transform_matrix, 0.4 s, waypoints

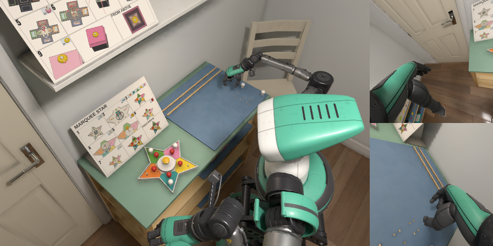R 294 -587 88, 1 0 -100, 100 6 1, 24, tips 15 20 124, 15 74 126, 7 43 74, -10 40 66, -21 39 59. L 381 371 427, 0 0 -100, -99 -16 0, 96, tips 15 12 123, 21 -106 124, 4 -106 125, -13 -107 122, -28 -104 102. Base. Camera 317 569 1158, 13 -61 -78, -98 -20 0
right matrix: -0.056 0.998 0.007 0.294 0.998 0.056 0.000 -0.587 0.000 0.007 -1.000 0.088; gripper: 0.024; thumb: 0.015 0.020 0.124; index: 0.015 0.074 0.126; middle: 0.007 0.043 0.074; ring: -0.010 0.040 0.066; little: -0.021 0.039 0.059
left matrix: 0.164 -0.986 0.000 0.381 -0.986 -0.164 -0.003 0.371 0.003 0.001 -1.000 0.427; gripper: 0.096; thumb: 0.015 0.012 0.123; index: 0.021 -0.106 0.124; middle: 0.004 -0.106 0.125; ring: -0.013 -0.107 0.122; little: -0.028 -0.104 0.102
base: 0.000 0.000 0.000

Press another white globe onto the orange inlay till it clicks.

right matrix: -0.001 1.000 0.004 0.234 1.000 0.001 0.000 -0.657 0.000 0.004 -1.000 0.078; gripper: 0.025; index: 0.015 0.074 0.125; ring: -0.010 0.041 0.065; little: -0.022 0.039 0.060
